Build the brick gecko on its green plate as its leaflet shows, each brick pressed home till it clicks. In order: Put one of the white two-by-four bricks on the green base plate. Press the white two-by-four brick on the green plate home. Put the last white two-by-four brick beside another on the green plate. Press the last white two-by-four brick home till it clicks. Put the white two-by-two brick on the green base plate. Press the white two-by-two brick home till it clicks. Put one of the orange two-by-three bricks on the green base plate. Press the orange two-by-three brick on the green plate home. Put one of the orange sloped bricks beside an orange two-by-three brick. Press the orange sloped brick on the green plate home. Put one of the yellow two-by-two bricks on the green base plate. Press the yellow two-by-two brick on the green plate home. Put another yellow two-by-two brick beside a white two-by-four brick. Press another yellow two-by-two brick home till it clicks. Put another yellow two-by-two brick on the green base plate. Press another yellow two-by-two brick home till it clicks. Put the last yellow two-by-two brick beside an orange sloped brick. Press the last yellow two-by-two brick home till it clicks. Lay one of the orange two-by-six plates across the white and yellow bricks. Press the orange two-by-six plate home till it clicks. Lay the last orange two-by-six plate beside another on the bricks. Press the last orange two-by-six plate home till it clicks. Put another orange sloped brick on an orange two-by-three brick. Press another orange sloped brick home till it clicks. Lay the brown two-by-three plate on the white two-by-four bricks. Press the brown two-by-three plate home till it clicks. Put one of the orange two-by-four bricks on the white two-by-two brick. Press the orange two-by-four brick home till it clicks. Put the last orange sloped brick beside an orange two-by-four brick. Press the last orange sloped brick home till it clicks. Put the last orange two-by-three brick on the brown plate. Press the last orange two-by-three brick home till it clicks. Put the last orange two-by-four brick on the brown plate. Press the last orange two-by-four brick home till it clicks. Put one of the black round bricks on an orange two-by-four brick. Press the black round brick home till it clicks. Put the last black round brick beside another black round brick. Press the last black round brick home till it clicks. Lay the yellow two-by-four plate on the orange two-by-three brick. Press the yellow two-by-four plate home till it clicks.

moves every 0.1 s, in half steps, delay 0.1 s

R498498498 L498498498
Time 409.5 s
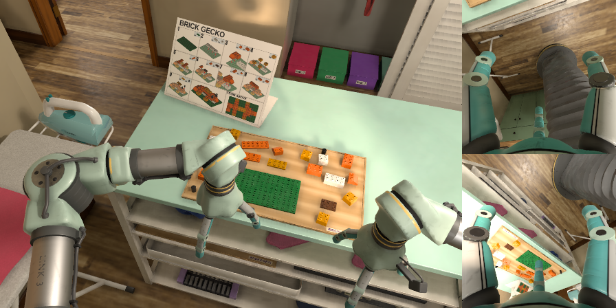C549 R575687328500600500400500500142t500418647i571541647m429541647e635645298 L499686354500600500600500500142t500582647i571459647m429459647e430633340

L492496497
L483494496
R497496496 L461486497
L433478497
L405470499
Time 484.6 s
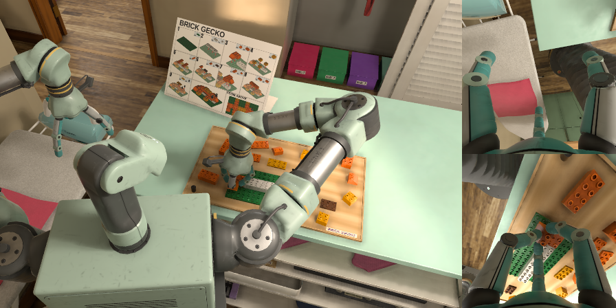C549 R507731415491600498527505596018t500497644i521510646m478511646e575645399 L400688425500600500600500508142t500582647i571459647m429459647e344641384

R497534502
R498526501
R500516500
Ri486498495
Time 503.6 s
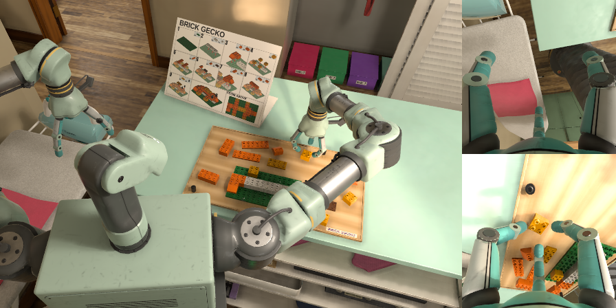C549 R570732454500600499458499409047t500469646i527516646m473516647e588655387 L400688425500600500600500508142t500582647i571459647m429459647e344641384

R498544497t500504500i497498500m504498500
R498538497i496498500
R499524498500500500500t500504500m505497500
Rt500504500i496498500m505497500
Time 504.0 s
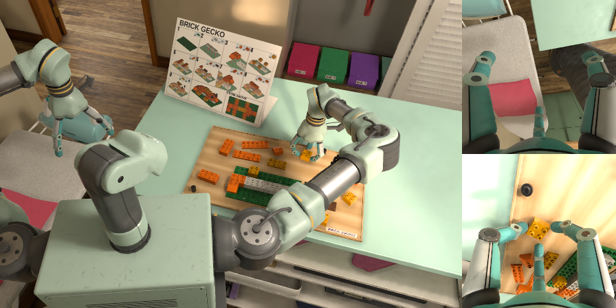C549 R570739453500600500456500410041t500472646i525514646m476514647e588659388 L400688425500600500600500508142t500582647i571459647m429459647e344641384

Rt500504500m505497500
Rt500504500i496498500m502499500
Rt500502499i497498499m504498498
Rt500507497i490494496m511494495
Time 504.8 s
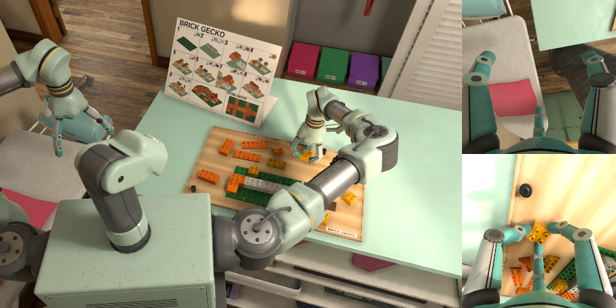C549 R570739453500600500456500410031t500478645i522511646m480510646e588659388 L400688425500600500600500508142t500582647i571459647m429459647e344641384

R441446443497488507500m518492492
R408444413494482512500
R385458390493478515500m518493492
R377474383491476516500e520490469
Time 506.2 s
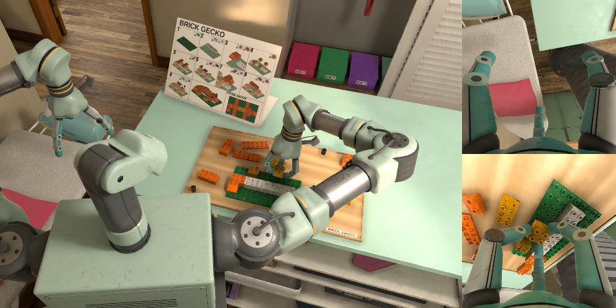C549 R544731429489599494473491404030t500478645i522512646m480511646e594655379 L400688425500600500600500508142t500582647i571459647m429459647e344641384

R500516500497498499500
R500526500
R500528500497498499500
R501526497499498498500
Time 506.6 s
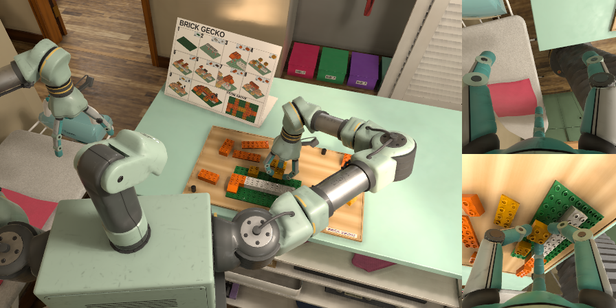C549 R544734429489599493474490404030t500478645i522512646m480511646e593657380 L400688425500600500600500508142t500582647i571459647m429459647e344641384

R499518498
R501512497
R498506497t500509496i480494491m519493491
R495502496
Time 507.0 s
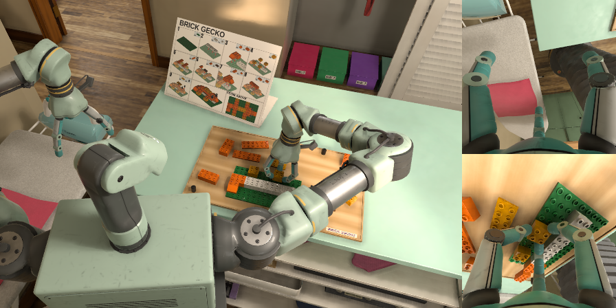C549 R544737429490599492475490404030t500478645i522512646m480511646e593658381 L400688425500600500600500508142t500582647i571459647m429459647e344641384

R491500494502500499500
R490500492504500495500
R490498492506500488500
R493500493510500483500
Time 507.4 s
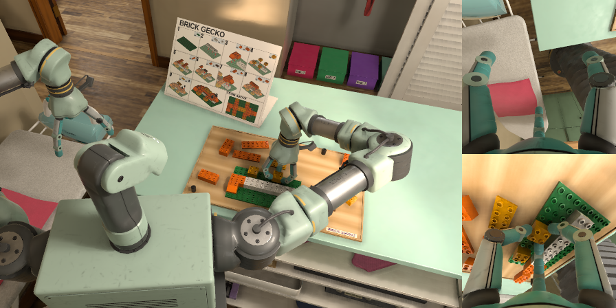C549 R543737428492599494474492404030t500479645i522513646m480511646e592658381 L400688425500600500600500508142t500582647i571459647m429459647e344641384

R494498495509500482500t500506498i486495494m515495494
R496498498508500487500t500502499i495498498m505498498
R498498497504500492500t500499500i501500500m499500500
Rt500498500i501501500m498501500
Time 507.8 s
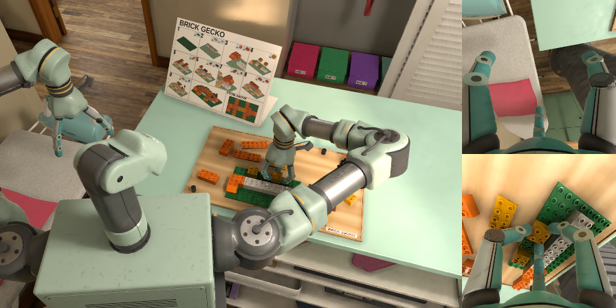C549 R543738428500600498474498403032t500478645i522513646m479512646e592657383 L400688425500600500600500508142t500582647i571459647m429459647e344641384

Rt500497500i502501500m497502500
R499498498t500496500i503502500m497503500
R499498498t500494501i504503500m495504500
Rt500494501i503502500m496503500
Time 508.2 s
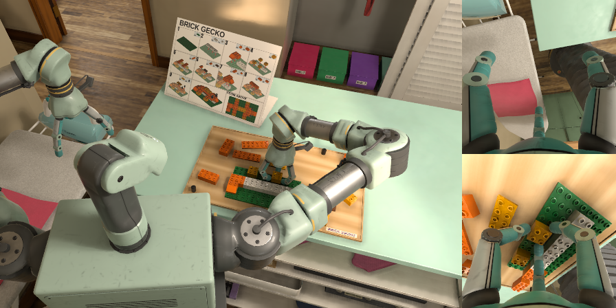C549 R543738428500600498474499403041t500473645i526515646m475514646e591657383 L400688425500600500600500508142t500582647i571459647m429459647e344641384

hold
hold
R499496498
R499490498t500499500
R501480497
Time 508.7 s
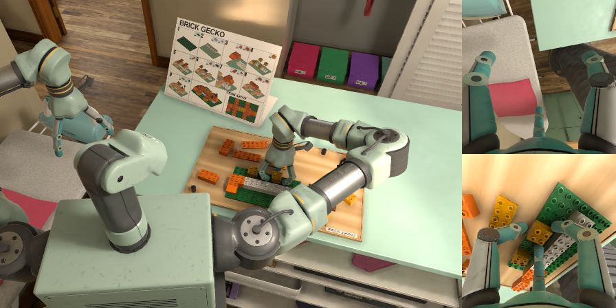C549 R543738428500600498474499403047t500469646i527516646m472516647e591657383 L400688425500600500600500508142t500582647i571459647m429459647e344641384

R501470494
R502462492503500501500t500503500i497498500m503498500
R500466493t500504500m504498500
Ri496498500m504498500
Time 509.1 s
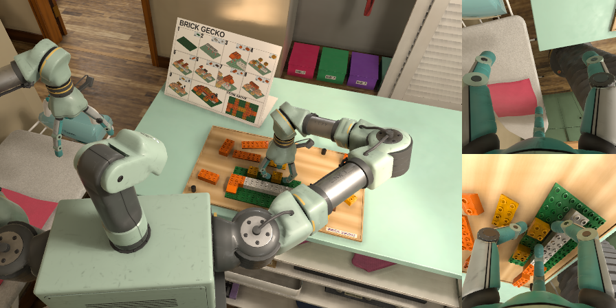C549 R543734428500600499474499403045t500470646i526516646m473515647e592656382 L400688425500600500600500508142t500582647i571459647m429459647e344641384

R499488496t500504500i496498500m504498500
Rt500504500i496498500m504498500
Rt500504500i496498500m504498500
Rt500504500i496497500m504497500
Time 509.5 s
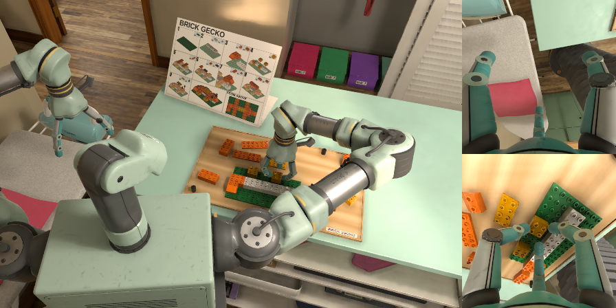C549 R543732427500600500474500403033t500476646i521513646m479513647e593655381 L400688425500600500600500508142t500582647i571459647m429459647e344641384

Rt500504500m504497500
Rt500504500i496497500m504497500
Rt500504500i496498500m504498500
R499496498t500504500i496498500m504498500
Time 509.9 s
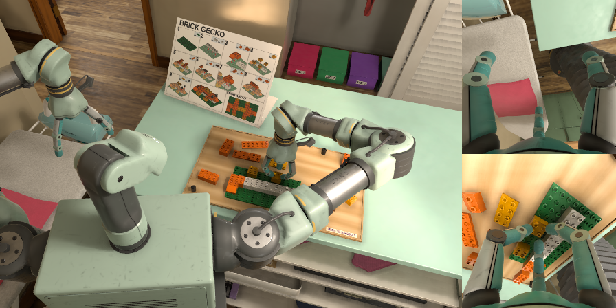C549 R543732427500600500474500403025t500480646i518510646m482510647e593655381 L400688425500600500600500508142t500582647i571459647m429459647e344641384

Rt500504500i496498500m504498500
Rt500504500i496498500m504498500
Rt500504500i496498500m505498500
Rt500504500i496498500m505497500
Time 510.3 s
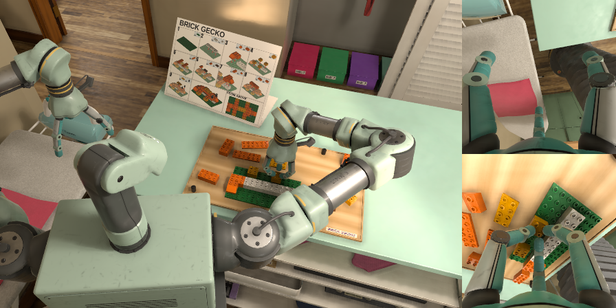C549 R543732427500600500474500403014t500485646i513508647m487507647e593655381 L400688425500600500600500508142t500582647i571459647m429459647e344641384

Rt500504500i496497500m505497500
Rt500504500i496497500m505497500
Rt500504501i496497500m505497500
Rt500504501i496497500m505497500
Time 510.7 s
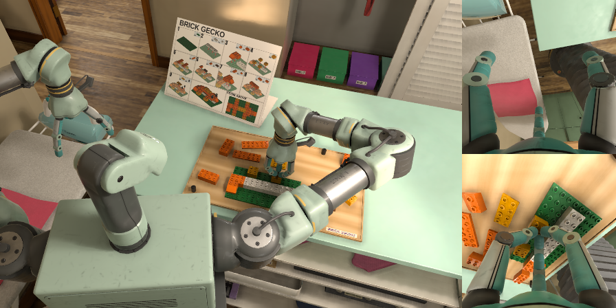C549 R543732427500600500474500403003t500490646i509505647m493504647e593655381 L400688425500600500600500508142t500582647i571459647m429459647e344641384

R497502495t500505500i495498500
R495508493t500503498i496498498m504497497
R495516493t500507497i492496496m509495495
R497522495t500505497i494497496m507496496
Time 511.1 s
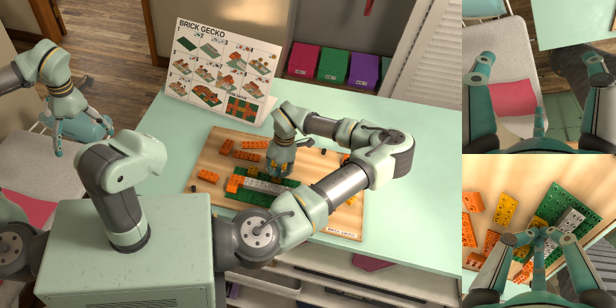C549 R543733427500600500474500403000t500492647i507504647m494503647e593655381 L400688425500600500600500508142t500582647i571459647m429459647e344641384

R498522497i494497497
R501524497t500508496i491495495m510494494
Rt500517490i479489486m521488485
Rt500526483i470484475m530483474
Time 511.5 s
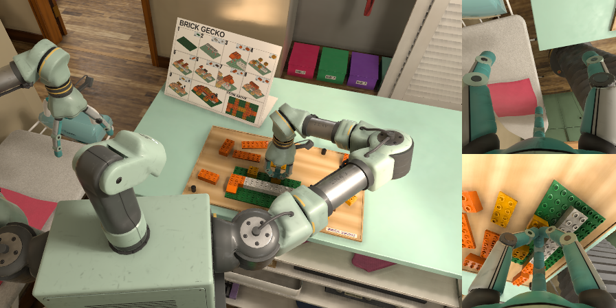C549 R542734427500600500474500403000t500492647i507502646m495502646e592656381 L399688425500600500600500508142t500582647i571459647m429459647e344641385

Rt500526482i469484473m531482472
Ri469484474m530483474
Rt500525483
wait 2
R505504497
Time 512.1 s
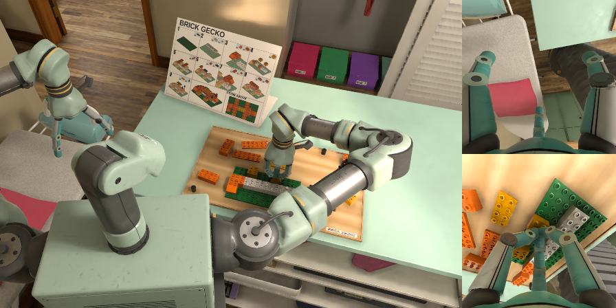C549 R542734427500600500474500403000t500494646i507502646m497503645e592656381 L399688425500600500600500508142t500582647i571459647m429459647e344641385

R505492497e498488501
R505478497
R507468493500496500500m530482473
R521466474500474500500t500520487i475487480m525485479
R541476450500448500500t500516490i480489485m520488484
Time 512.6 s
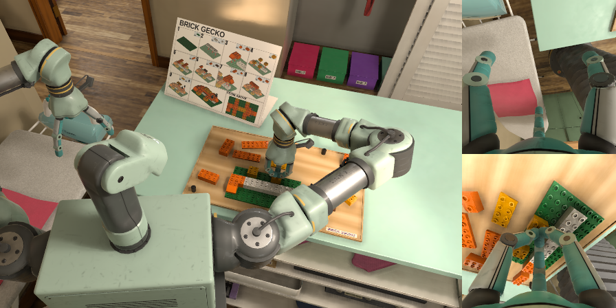C549 R543732427500600500475500403000t500494646i506502646m496503646e593654380 L400688426500600500600500508142t500582647i571459647m429459647e344641384

R567486422500416500500t500507494i488494490m512494490
R587494401500392500500t500489499i507504498m493505498
R599498390500380500500t500479500i521512501m478513501
R598504388498376501500i523513502m476515502
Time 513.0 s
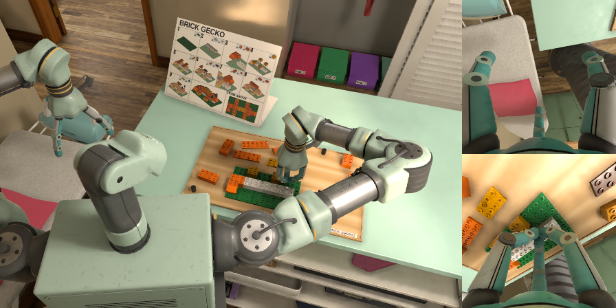C549 R553730415500600500518500402002t500489645i508503644m494504644e602657362 L400688425500600500600500508142t500582647i571459647m429459647e344641384

R594506391498378501500t500482501i518511502m481511502
R593506392500380500500
R584506400500390500500t500495500i502502500m497501500
R561502423499418498500
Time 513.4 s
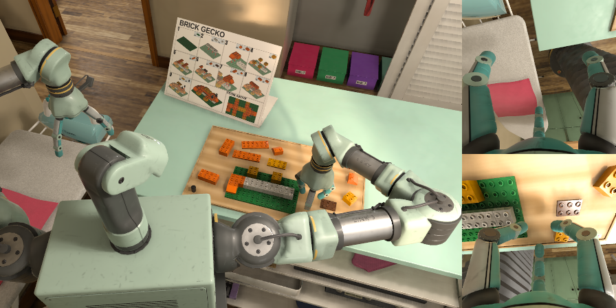C549 R567731401499600500568500427047t500469646i528515647m473517647e607665343 L400688425500600500600500508142t500582647i571459647m429459647e344641384

R539500451499448498500
R517498476499472498500t500501500i499500500
hold
Ri499500500m501499500
